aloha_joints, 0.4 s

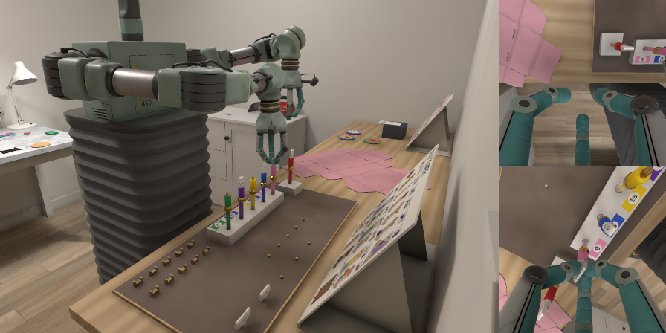R joints 87 -9 -91 88 -131 107 61, 410 160 955, 7 3 -100, -100 -2 -7, 1, tips 0 -11 146, 6 5 144, -5 5 144. L joints 116 71 -104 126 -115 115 -44, 363 348 1059, 0 0 -100, 50 -86 0, 35, tips 0 26 147, 22 -13 146, -22 -13 146. Torso joints 389. Base. Camera 846 -640 1274, -51 78 -35, 84 54 0
[2.026, 1.244, -1.814, 2.193, -2.011, 2.006, -0.767, 0.25, 0.000, 0.026, 0.147, 0.022, -0.013, 0.146, -0.022, -0.013, 0.146, 1.519, -0.160, -1.580, 1.531, -2.291, 1.873, 1.073, 0.01, 0.000, -0.011, 0.146, 0.006, 0.005, 0.144, -0.005, 0.005, 0.144, 0.389, 0.000, 0.000, 0.000]

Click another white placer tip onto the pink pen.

[2.028, 1.244, -1.813, 2.195, -2.011, 2.008, -0.767, 0.25, 0.000, 0.026, 0.147, 0.022, -0.013, 0.146, -0.022, -0.012, 0.147, 1.538, -0.159, -1.574, 1.533, -2.273, 1.887, 1.066, 0.09, 0.000, 0.009, 0.135, -0.013, -0.008, 0.129, 0.016, -0.010, 0.127, 0.388, 0.000, 0.000, 0.000]
